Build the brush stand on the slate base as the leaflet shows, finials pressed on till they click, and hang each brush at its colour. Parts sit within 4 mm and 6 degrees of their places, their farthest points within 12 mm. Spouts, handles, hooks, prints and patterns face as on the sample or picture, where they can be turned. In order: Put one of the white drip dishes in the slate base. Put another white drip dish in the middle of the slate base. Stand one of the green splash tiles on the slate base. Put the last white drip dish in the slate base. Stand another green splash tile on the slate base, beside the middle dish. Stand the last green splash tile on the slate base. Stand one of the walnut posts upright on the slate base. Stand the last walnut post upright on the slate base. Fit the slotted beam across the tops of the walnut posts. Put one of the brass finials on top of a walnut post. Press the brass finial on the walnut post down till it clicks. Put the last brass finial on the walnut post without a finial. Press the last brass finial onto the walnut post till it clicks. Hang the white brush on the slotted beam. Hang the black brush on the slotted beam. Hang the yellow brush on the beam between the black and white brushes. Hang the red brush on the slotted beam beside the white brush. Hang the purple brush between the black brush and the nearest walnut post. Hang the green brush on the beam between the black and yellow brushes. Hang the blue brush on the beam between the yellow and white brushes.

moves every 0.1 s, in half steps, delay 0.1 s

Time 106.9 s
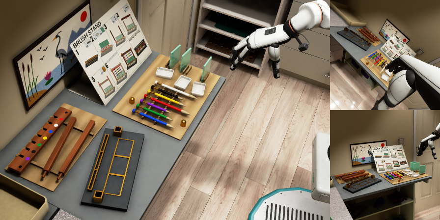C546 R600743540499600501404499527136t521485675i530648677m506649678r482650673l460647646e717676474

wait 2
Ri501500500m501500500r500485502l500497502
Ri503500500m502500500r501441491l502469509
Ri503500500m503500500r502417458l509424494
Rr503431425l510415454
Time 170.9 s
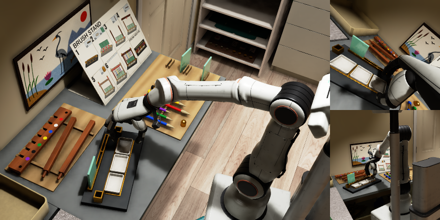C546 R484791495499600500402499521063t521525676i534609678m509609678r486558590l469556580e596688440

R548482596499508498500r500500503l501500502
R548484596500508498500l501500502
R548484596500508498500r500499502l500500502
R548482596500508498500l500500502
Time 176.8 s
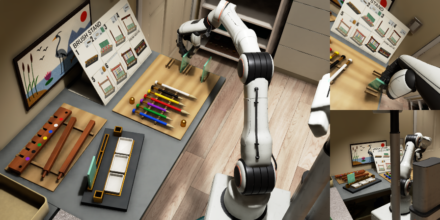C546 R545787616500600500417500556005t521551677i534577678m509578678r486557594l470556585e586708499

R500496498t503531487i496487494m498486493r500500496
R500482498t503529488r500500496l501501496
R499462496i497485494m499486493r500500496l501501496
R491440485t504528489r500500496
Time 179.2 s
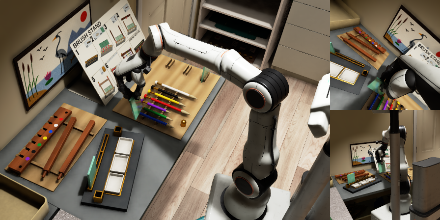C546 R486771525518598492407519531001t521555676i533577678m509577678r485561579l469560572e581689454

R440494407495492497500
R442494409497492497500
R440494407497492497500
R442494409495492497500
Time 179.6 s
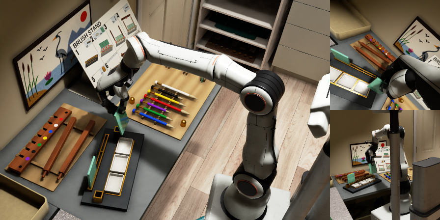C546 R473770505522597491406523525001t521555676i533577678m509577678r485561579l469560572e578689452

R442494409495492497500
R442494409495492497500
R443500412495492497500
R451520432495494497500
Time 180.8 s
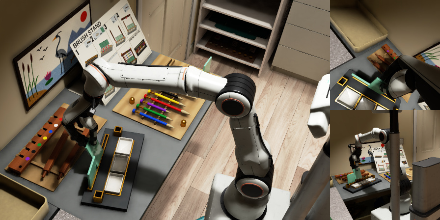C546 R451778476530594488406532515001t521555676i533577678m509578678r485561579l469560572e561694453

hold
hold
R505498503
hold
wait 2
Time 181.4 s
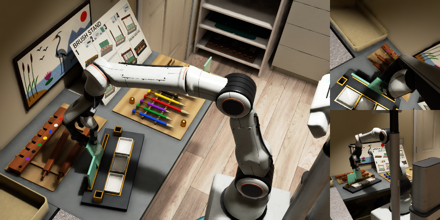C546 R451778477530595488406532515001t521555676i533577678m509578678r485561579l469560572e561694453

R498506501500500498500
R495514503501500496500
R496514501501500496500
R498508501
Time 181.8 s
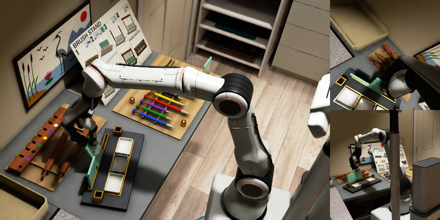C546 R451780477532594488407534515001t521555676i533577678m509578678r485561579l469560572e560695453

R500502502
R500502502
R500500502
R499500504500500502500
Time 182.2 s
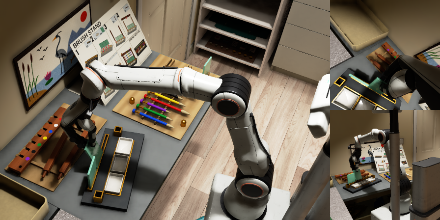C546 R450781477532594488407534515001t521555676i533577678m509578678r485561579l469560572e558695454

R502498507501502506500
R508496508501502511500
R518494502505500520500
R528496495510500527500
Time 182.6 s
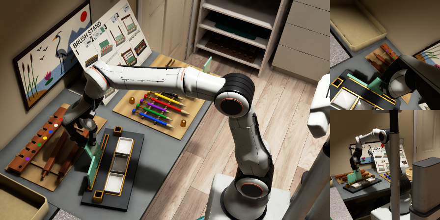C546 R450781478527596489405528516001t521555676i533577678m509578678r485561579l469560572e561694453

R536500488513500530500
R539506485513500532500
R536514486511500530500
R530518489509500523500
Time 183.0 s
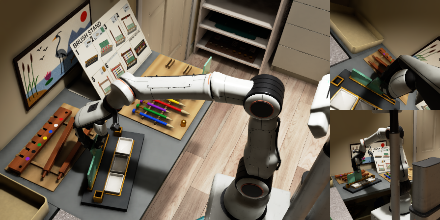C546 R456782476504600498402505518001t521555676i533577678m509578678r485561579l469560572e579689447

R518512494505500512500
hold
hold
hold
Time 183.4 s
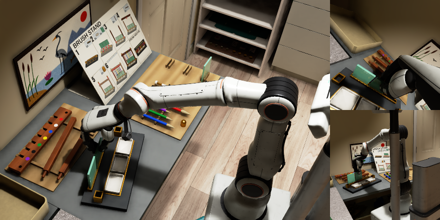C546 R458784475496600501402496518001t521555676i533577678m509578678r485561579l469560572e587688444

R502500500500500500500
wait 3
Rt501514495i499492497m500492496
R501502502t500499500i500499500m500499500
Ri500501500m500501500
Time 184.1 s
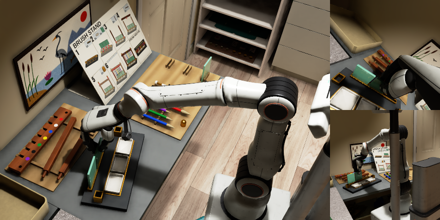C546 R458784475496600501402496518002t521555676i534577678m509578678r485561579l469560572e587688444

R502502500t500499500i499502500m499502500
Rt500499500i500503500m500503500
R500498500t500498500i500503500m500503500
R500482500t500492500i500508500m500508500r500497504l501497503
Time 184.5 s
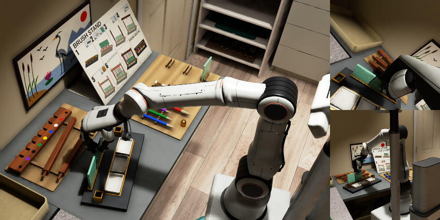C546 R458785475496600501402496518007t521552676i533580678m509581678r485561579l469560572e587688445

R503464503t500494500r500496505l500498504
R517450516i500505500r500497509l501497508
R532450537500502500500t500499500r500499507l501500505
R550466558498504500500r500499505l501500503
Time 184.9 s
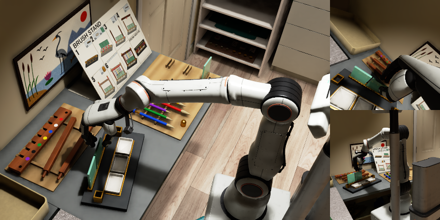C546 R460777477496600501402496518020t521546676i533587678m509588678r486557587l469556579e590688444

R566484576499506498500r500500503l501500502
R573496582500506498500r500500503l500500502
R573498582500506498500r500500503l500500502
R572496584500506498500l500500502
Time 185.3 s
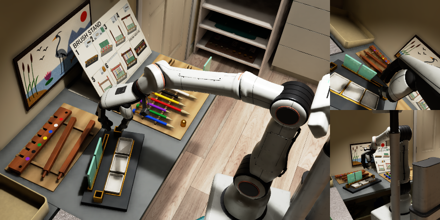C546 R474773493496600501402496522021t521546676i533588678m509588678r486557592l469556582e597688440

R572496586500506498500r500500502
R570498583500506498500
R572498584501506496500l501499501
R574498584501506496500
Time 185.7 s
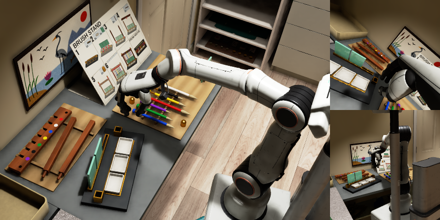C546 R490773511496600501404496526021t521546676i533588678m509588678r486557594l469556584e598688437

R572498584500506498500
R570498583499506498500
R570498583501508496500
R572498584501508496500
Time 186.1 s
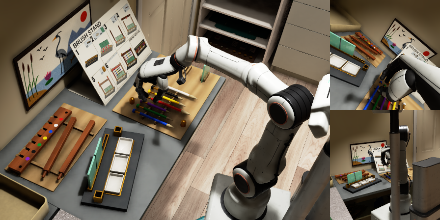C546 R506772529496600500405497530021t521546676i533588678m509588678r486557594l470555584e595688438

R573498582500506498500
R572498584500506498500
R570498583501506496500
R571498581501506496500
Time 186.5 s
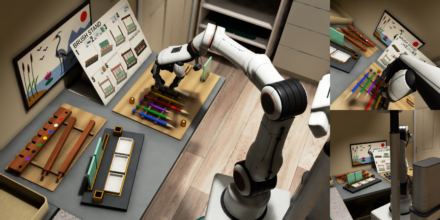C546 R522771547497600500406497535021t521546676i533588678m509588678r486557594l470555584e591688444

R571498581500506498500
R572498584500506498500
R572496584500506498500
R571496581500508498500
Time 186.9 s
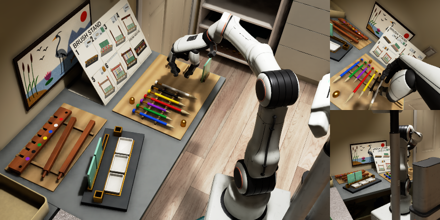C546 R538771566498600500408498539021t521546676i533588678m509588678r486557594l470555584e589689456

R569496581501508496500
R569498581501506496500
R569498581500506498500
R571498581502506499500
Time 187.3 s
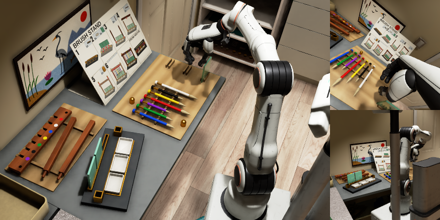C546 R553770583499600499410499543021t521546676i533588678m509588678r486557594l470555584e590692470

R569502579502506499500
R558518566500506498500
R542534547
R522536526502502499500
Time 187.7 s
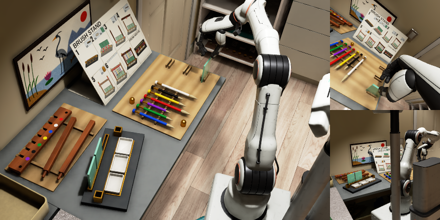C546 R567773599499600499412500547021t521546676i533588678m509588678r486557594l470555584e594699485

R506530508
R497516497
hold
hold
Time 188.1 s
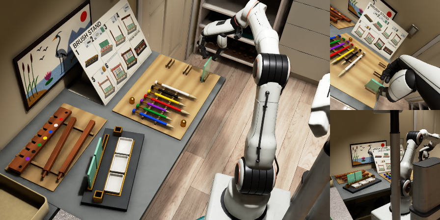C546 R569778602499600500412500548021t521546676i533588678m509588678r486557594l470555584e595701489

hold
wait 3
R497498495
hold
hold
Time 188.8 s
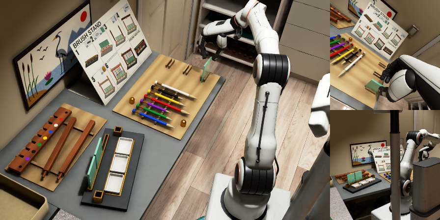C546 R569778602500600500412500548021t521546676i533588678m509588678r486557594l470555584e595700488

hold
R497510495500502500500
R496522491500504498500
R496530493
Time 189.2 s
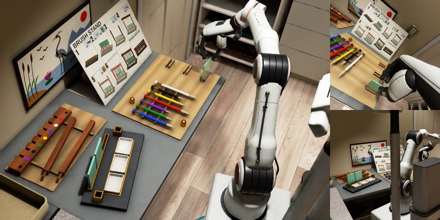C546 R569779601500600500412500548021t521546676i533588678m509588678r486557594l470555584e594700488

R499530496
R500528498
R500522498
R499512496
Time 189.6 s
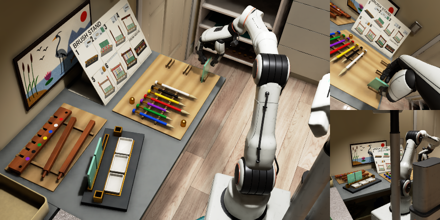C546 R568786601500600500413500549021t521546676i533588678m509588678r486557594l470555584e594700488

hold
hold
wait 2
Rt500504500i500495500m500495500
hold
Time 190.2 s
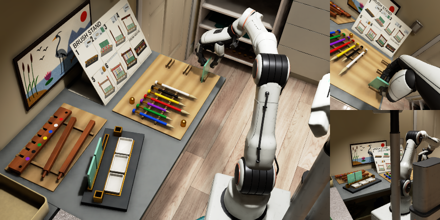C546 R568787600500600500413500549021t521546676i533588678m509588678r486557594l470555584e594700488

Ri500494500m500494500
Rt500503501i500494500m500494500
Rt500503501i500494500m500494500
Rt500504500i500494500m500494500
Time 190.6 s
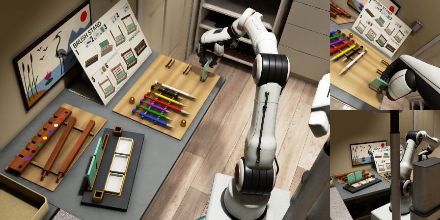C546 R568787600500600500413500549010t521550677i533581678m509581678r486557594l470555584e594700488

Rt500507500i500494500m500494500
Rt501508497i500497498m500497498r500500499
Rt502520493i498493496m500493495r500500496l500501497
Rt503531487i497488494m499488492l501501496
